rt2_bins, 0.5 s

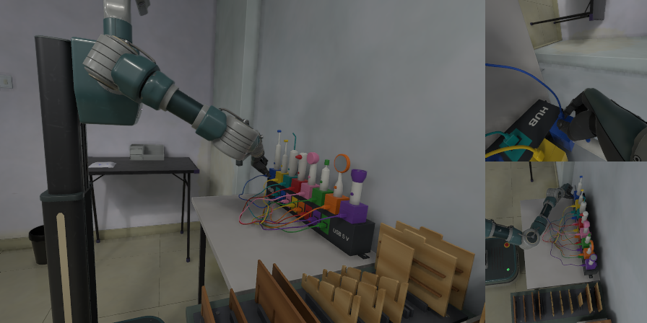R 644 128 119, 73 -10 -68, -5 98 -20, 0, tips 20 40 124, 17 59 126, 7 45 62, -10 43 56, -22 42 51. Base. Camera 153 -821 355, 35 92 -17, 94 -34 6

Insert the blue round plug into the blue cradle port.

0 130 127 129 129 122 133 255 129 128 128 128 128 128 128 128 128 128 128 128 128 128 128 128 128 128
